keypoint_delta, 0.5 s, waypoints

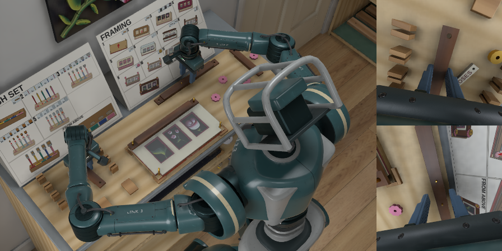R 47 1540 1239, 0 100 0, -67 0 74, 40. L -284 1563 857, 0 100 1, -67 1 -74, 25. Base. Camera 1588, 3 83 55, 100 -3 0

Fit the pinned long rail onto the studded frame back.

R500526500501499500501500500 L500500500508500509492500491 B500500500
